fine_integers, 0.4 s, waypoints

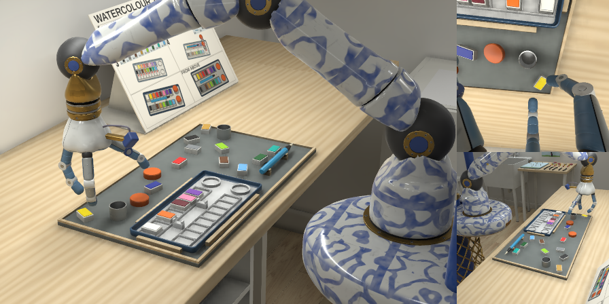R 604 174 62, -1 -2 -100, 44 90 -2, 100, tips 0 -112 126, 29 17 147, -24 14 147. Base. Camera -178 1164 716, 41 -81 -42, -89 -45 0
60428,17371,6209,-6998,-30565,278,9992,0,-11170,12613,2940,1703,14658,-2437,1418,14683,0,0,0

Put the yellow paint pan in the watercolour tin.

61231,18100,5651,-7111,-30590,166,9891,0,-11200,12596,2934,1620,14663,-2365,1344,14640,57,9,0
